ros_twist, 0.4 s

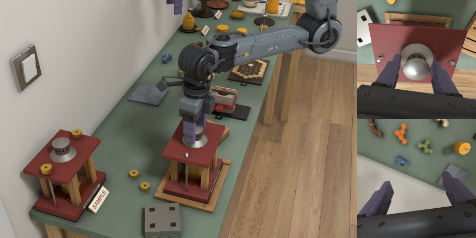R 218 -326 268, 0 0 -100, 0 100 0, 94. L 349 307 181, 0 0 -100, -69 -73 0, 58. Base. Camera 639 1112 869, -23 -76 -60, -96 29 0

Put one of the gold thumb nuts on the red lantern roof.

right_twist: {linear: {x: 0.000, y: 0.000, z: 0.000}, angular: {x: 0.00, y: 0.00, z: 0.00}}
right_gripper: {position: 0.094}
left_twist: {linear: {x: 0.001, y: 0.000, z: 0.025}, angular: {x: 0.00, y: 0.00, z: 0.00}}
left_gripper: {position: 0.058}
cmd_vel: {linear: {x: 0.000, y: 0.000}, angular: {z: 0.000}}
